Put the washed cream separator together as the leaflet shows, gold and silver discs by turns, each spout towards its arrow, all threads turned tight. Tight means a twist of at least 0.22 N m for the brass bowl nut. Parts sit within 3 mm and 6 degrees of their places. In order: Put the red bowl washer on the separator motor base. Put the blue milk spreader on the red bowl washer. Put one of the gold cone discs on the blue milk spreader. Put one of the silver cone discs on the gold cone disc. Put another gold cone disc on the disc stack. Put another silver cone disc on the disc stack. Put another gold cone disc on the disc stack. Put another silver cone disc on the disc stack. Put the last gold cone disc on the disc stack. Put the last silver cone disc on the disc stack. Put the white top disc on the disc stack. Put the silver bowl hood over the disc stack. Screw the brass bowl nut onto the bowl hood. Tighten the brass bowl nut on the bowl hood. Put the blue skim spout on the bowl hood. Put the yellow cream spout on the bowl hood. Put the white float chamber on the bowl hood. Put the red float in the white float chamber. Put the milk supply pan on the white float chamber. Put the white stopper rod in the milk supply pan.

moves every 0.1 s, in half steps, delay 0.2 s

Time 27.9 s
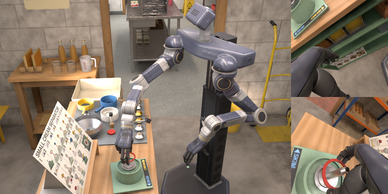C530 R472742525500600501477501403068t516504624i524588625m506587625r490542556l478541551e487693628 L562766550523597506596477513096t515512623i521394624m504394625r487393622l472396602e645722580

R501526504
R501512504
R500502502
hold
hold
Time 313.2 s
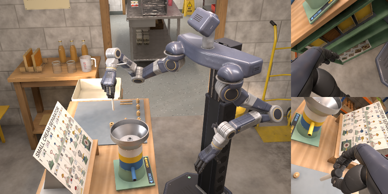C530 R448698608500600500478500403017t515530624i524561625m507562625r490543556l478541551e482701679 L574763530523597506596477514096t515512623i521394624m504394625r487393621l472396602e656707562

R538438396
R540442394
R541448390
R542456388
R542464386e487444405
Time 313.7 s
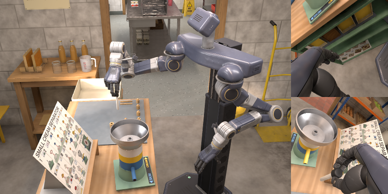C530 R458681580500600500478500403017t515530624i524561625m507562625r490543556l478541551e467683659 L574763530523597506596477514096t515512623i521394624m504394625r487393621l472396602e656707562

R542472384e496450409
R540486384
R540504384
R537536400
R527568424
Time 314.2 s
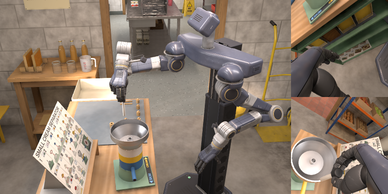C530 R470673545500600501478501403017t515530624i524561625m507562625r490543556l478541551e466668628 L574763530523597506596477514096t515512623i521394624m504394625r487393621l472396602e656707562

R516578456e508538483
R505566485
R500540502
R501516506t502511497
hold
